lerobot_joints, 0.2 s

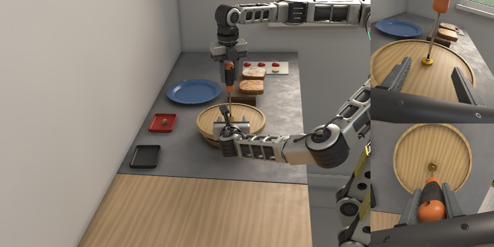R joints 93 -6 -78 46 85 -101 -64, 533 39 1079, 0 0 -100, -90 -44 0, 33. L joints 52 45 -71 73 -24 54 -103, 514 112 958, 15 -97 -18, -99 -15 0, 69. Torso joints 462. Base. Camera 295 1351 1686, 25 -83 -50, -96 -25 -7
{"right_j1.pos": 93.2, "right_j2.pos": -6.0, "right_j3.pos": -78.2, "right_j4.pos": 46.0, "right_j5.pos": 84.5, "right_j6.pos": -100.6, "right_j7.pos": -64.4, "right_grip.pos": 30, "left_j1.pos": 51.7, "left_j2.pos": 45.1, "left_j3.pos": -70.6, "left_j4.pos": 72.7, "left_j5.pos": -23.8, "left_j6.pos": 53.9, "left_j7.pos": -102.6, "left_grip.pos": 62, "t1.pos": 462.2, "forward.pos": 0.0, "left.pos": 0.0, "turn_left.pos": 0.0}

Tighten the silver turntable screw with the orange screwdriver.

{"right_j1.pos": 93.0, "right_j2.pos": -5.8, "right_j3.pos": -78.6, "right_j4.pos": 46.1, "right_j5.pos": 84.6, "right_j6.pos": -100.1, "right_j7.pos": -34.5, "right_grip.pos": 0, "left_j1.pos": 51.6, "left_j2.pos": 45.0, "left_j3.pos": -70.6, "left_j4.pos": 72.5, "left_j5.pos": -23.8, "left_j6.pos": 54.0, "left_j7.pos": -102.7, "left_grip.pos": 62, "t1.pos": 462.4, "forward.pos": 0.0, "left.pos": 0.0, "turn_left.pos": 0.0}
